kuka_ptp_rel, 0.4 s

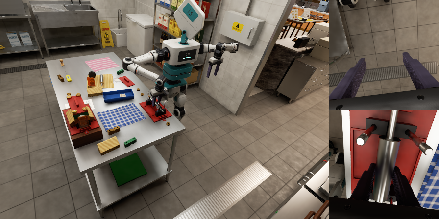R joints 72 85 -81 119 -90 91 33, 308 -401 68, -17 0 -98, 0 -100 0, 37. L joints 107 36 -81 112 111 -102 80, 372 124 266, 0 0 -100, -1 100 0, 80. Torso joints 398. Base. Camera 1311 -1071 1005, -61 47 -63, 54 84 10

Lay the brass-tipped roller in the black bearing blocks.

R: PTP_REL {A1 -1.13, A2 -0.28, A3 -0.69, A4 -0.34, A5 -0.99, A6 -1.53, A7 -0.08}
R: GRIP(26.8)
